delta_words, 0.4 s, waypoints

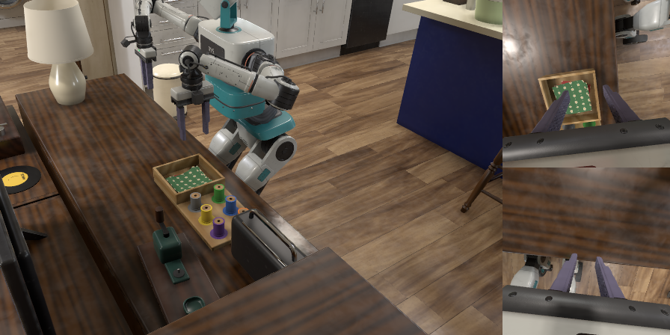R -420 807 1847, 0 100 -1, -52 1 85, 40. L -166 748 1327, 0 100 0, 83 0 55, 72. Base. Camera 1659, 2 55 83, 100 -3 0

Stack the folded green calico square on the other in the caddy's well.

done
